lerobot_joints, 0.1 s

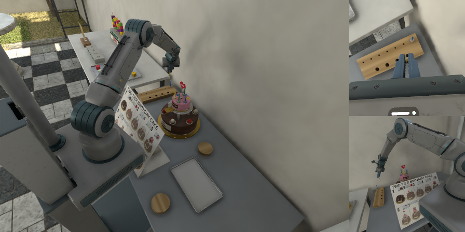R joints -21 56 -5 71 32 35 -57, 728 278 223, 28 34 -90, 79 -62 1, 6. Torso joints 608. Base. Camera -86 -489 882, 54 46 -70, 69 -72 6
{"j1.pos": -21.2, "j2.pos": 55.7, "j3.pos": -5.2, "j4.pos": 71.1, "j5.pos": 32.4, "j6.pos": 34.9, "j7.pos": -56.8, "grip.pos": 6, "t1.pos": 608.3, "forward.pos": 0.0, "left.pos": 0.0, "turn_left.pos": 0.0}

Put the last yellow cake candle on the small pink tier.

{"j1.pos": -16.7, "j2.pos": 48.2, "j3.pos": -3.1, "j4.pos": 77.3, "j5.pos": 31.2, "j6.pos": 38.4, "j7.pos": -62.4, "grip.pos": 5, "t1.pos": 608.3, "forward.pos": 0.0, "left.pos": 0.0, "turn_left.pos": 0.0}
